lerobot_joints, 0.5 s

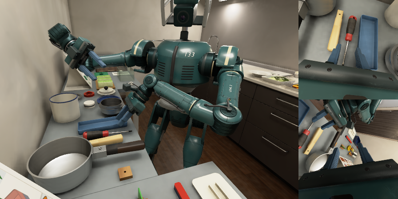R joints 68 59 -39 101 128 -86 30, 426 -191 1130, -2 82 -57, -29 54 79, 52. L joints 68 8 -83 116 -145 80 60, 385 -133 920, 49 -47 -74, -69 -72 0, 40. Torso joints 356. Base. Camera 859 244 1280, -82 -41 -40, -47 88 3
{"right_j1.pos": 68.4, "right_j2.pos": 59.3, "right_j3.pos": -38.6, "right_j4.pos": 100.9, "right_j5.pos": 127.6, "right_j6.pos": -86.4, "right_j7.pos": 29.5, "right_grip.pos": 47, "left_j1.pos": 68.2, "left_j2.pos": 8.4, "left_j3.pos": -83.4, "left_j4.pos": 115.8, "left_j5.pos": -144.8, "left_j6.pos": 80.1, "left_j7.pos": 60.1, "left_grip.pos": 36, "t1.pos": 355.6, "forward.pos": 0.0, "left.pos": 0.0, "turn_left.pos": 0.0}

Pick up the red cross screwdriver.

{"right_j1.pos": 68.4, "right_j2.pos": 59.3, "right_j3.pos": -38.6, "right_j4.pos": 100.9, "right_j5.pos": 127.6, "right_j6.pos": -86.3, "right_j7.pos": 29.5, "right_grip.pos": 47, "left_j1.pos": 65.5, "left_j2.pos": 4.6, "left_j3.pos": -86.1, "left_j4.pos": 103.0, "left_j5.pos": -147.4, "left_j6.pos": 71.1, "left_j7.pos": 55.6, "left_grip.pos": 30, "t1.pos": 355.6, "forward.pos": 0.0, "left.pos": 0.0, "turn_left.pos": 0.0}
